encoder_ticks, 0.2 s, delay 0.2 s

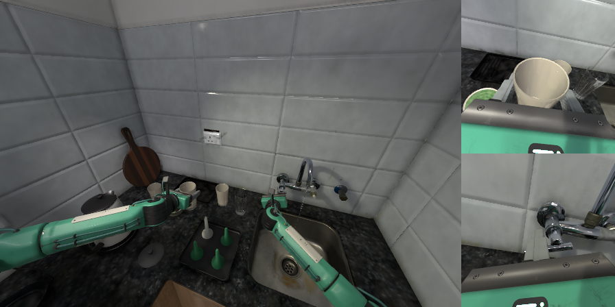R joints 35 15 -46 81 -46 -55 57, 799 -153 141, 97 -23 -6, -19 -91 37, 0. L joints 60 62 -79 118 3 -44 78, 664 261 205, 91 -21 -36, -22 -98 0, 69. Torso joints 738. Base. Camera 146 12 697, 87 10 -47, 12 -99 0
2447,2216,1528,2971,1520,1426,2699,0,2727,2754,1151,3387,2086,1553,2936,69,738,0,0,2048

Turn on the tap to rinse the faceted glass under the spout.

2438,2223,1522,2957,1507,1444,2709,0,2728,2754,1151,3387,2087,1552,2935,51,738,0,0,2048
